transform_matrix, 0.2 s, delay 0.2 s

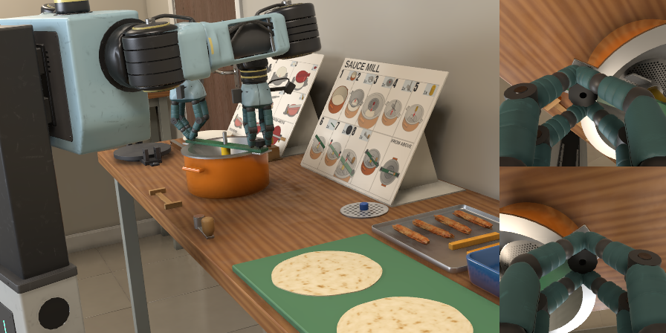R 472 25 129, 0 0 -100, -47 -88 0, 0, tips 19 -3 130, 19 7 131, -19 3 130, -19 -3 130. L 436 246 129, 0 -1 -100, 53 -85 1, 0, tips 19 0 128, 19 -8 132, -19 -1 130, -19 7 133. Base. Camera -518 -1231 490, 59 77 -25, 78 -62 -8
right matrix: 0.884 -0.468 0.004 0.472 -0.468 -0.884 0.003 0.025 0.002 -0.004 -1.000 0.129; gripper: 0.000; thumb: 0.019 -0.003 0.130; index: 0.019 0.007 0.131; middle: -0.019 0.003 0.130; ring: -0.019 -0.003 0.130
left matrix: 0.845 0.534 0.000 0.436 0.534 -0.845 -0.006 0.246 -0.003 0.005 -1.000 0.129; gripper: 0.000; thumb: 0.019 0.000 0.128; index: 0.019 -0.008 0.132; middle: -0.019 -0.001 0.130; ring: -0.019 0.007 0.133
base: 0.000 0.000 0.000

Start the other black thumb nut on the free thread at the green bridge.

right matrix: 0.038 -0.999 0.004 0.472 -0.999 -0.038 0.006 0.024 -0.006 -0.004 -1.000 0.129; thumb: 0.018 0.015 0.120; index: 0.019 -0.021 0.114; middle: -0.019 -0.021 0.114; ring: -0.019 0.021 0.114
left matrix: 0.885 -0.465 0.000 0.436 -0.465 -0.885 -0.006 0.246 0.003 0.005 -1.000 0.130; thumb: 0.018 -0.013 0.121; index: 0.019 0.021 0.113; middle: -0.019 0.024 0.113; ring: -0.019 -0.024 0.113
